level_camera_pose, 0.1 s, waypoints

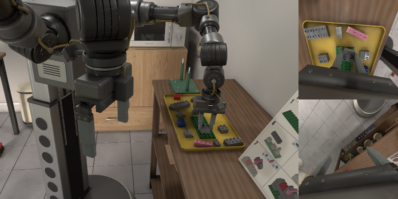R -66 281 412, 0 100 0, 38 0 92, 110. L 236 552 857, -1 100 0, -100 -1 6, 31. Base. Camera 603, 2 46 89, 100 -4 0
R483570353500600500538500592110 L559638464499600500400499506031 B500500500

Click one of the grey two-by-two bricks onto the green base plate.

L562641466500600500400500491001
